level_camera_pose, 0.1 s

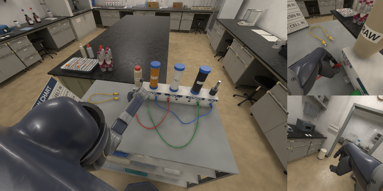R 525 431 -292, 35 84 -42, 17 -50 -85, 15, tips 15 26 124, 15 69 126, 7 43 74, -10 40 66, -22 39 59. L -61 647 606, 25 83 50, 96 -14 -25, 4, tips 16 -33 124, 16 -59 126, 7 -45 62, -10 -43 56, -22 -42 51. Base. Head 39 46. Camera 692, 0 72 69, 100 0 0
R631608177535584458517450415015t500500500i500500500m500500500r500500500l500500500 L485662402525583550596486475004t500500500i500500500m500500500r500500500l500500500 B500500500 E500500

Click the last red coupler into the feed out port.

R631608177535584458517450415016t500500501 L485662403525583550596486475000t501488496i502513496m500501501
